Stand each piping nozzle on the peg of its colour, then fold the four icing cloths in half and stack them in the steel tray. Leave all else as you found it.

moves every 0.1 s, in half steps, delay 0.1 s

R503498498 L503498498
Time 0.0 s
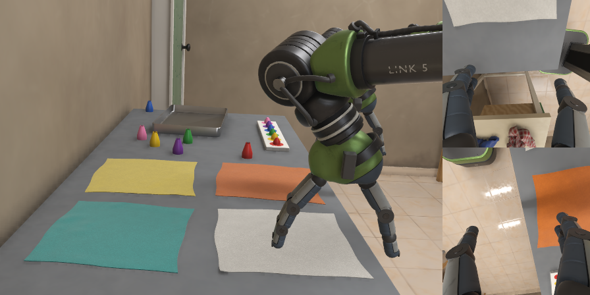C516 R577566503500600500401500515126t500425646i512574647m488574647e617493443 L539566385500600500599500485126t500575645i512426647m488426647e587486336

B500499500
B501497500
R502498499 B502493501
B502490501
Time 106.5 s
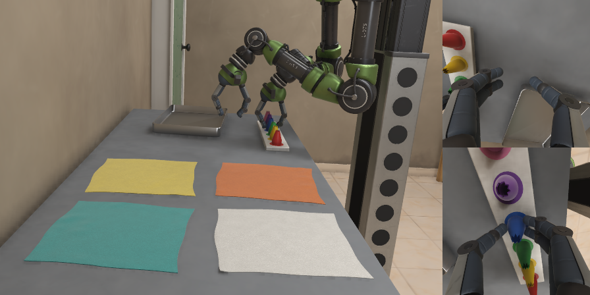C516 R547587641500600500599500486025t500477645i512519647m488519647e611541710 L509569604500600500400500492044t500531645i512470647m488471647e600546573

Rt500502500i500499500m500498499
Rt500501500m500499500
Rt500499500i500501500m500501500
Rt500498500i500502500m500503500
Rt500496500i500504500m500504500
Rt500495500i500506500m500506500
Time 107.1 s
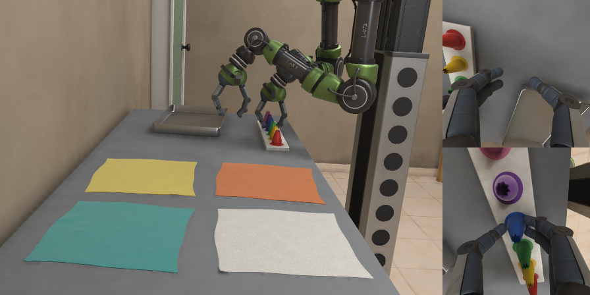C516 R547587641500600500599500486028t500476646i512520647m488521647e611541711 L509569604500600500400500492044t500531645i512470647m488471647e600546573

Rt500494500i500509500m500509500
Rm500507500
hold
hold
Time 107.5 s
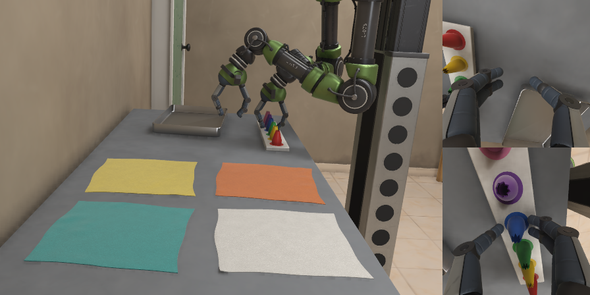C516 R547587641500600500599500486042t500470646i512528647m488529647e611541711 L509569604500600500400500492044t500531645i512470647m488471647e600546573

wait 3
R500494498
R500488498
R500476500
R502464500
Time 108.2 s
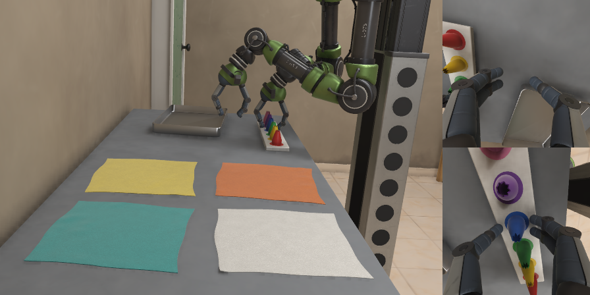C516 R547586641500600500599500486044t500469646i512530647m488530647e611541710 L509569604500600500400500492044t500531645i512470647m488471647e600546573

R502452500
R502442500
R496436502
R488436504
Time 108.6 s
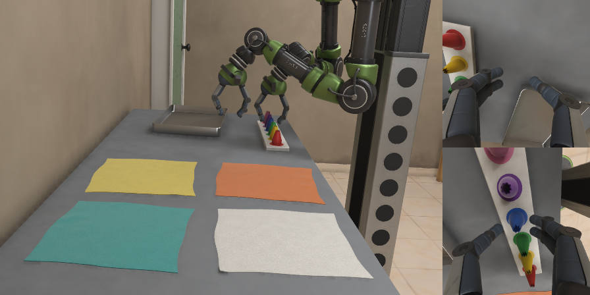C516 R547580641500600500599500486044t500469646i512530647m488530647e610541709 L509569604500600500400500492044t500531645i512470647m488471647e600546573

R470446510
R454460515500498500500
R442476519500496500500
R436488523
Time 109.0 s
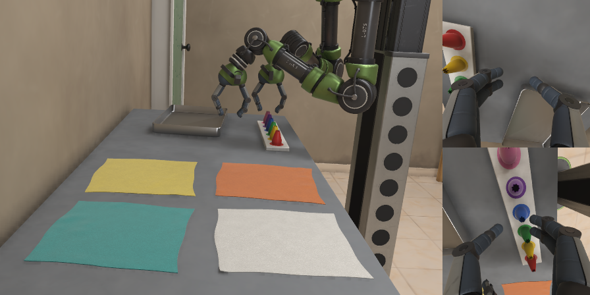C516 R543571642500600500599500487044t500469646i512530647m488530647e609542705 L509569604500600500400500492044t500531645i512470647m488471647e600546573

R432496523500496502500
R432498525500496502500
R432500523500494502500
R432498523
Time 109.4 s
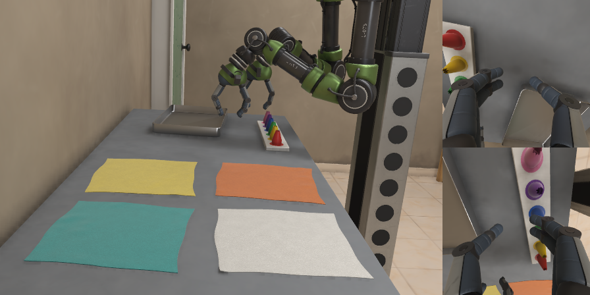C516 R532569646500600500599500489044t500469646i512530647m488530647e609544698 L509569604500600500400500492044t500531645i512470647m488471647e600546573

R432500523502496500500
R434498523502496502500
R436500521500496502500
R440498521500496502500
